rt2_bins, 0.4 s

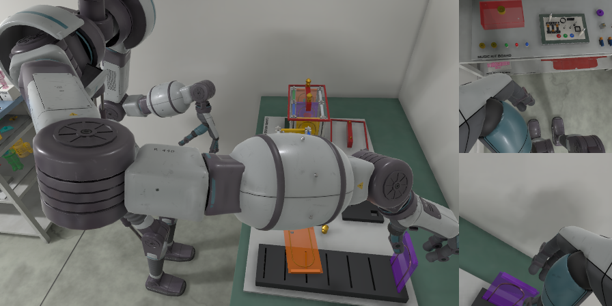R 880 -412 1028, 5 0 -100, 100 -3 5, 38, tips 21 28 153, 33 87 155, 9 87 154. L 233 136 786, -56 -50 -66, -69 -15 71, 119, tips 21 14 152, 30 -130 154, 6 -130 154. Base. Camera 600 -828 1635, -17 74 -65, 98 16 -7

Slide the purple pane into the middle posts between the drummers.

0 132 140 118 128 133 129 197 128 132 128 128 122 128 128 123 128 128 128 128 128 128 128 0 128 128 128 128 128 128 128 128 128 128 128 128
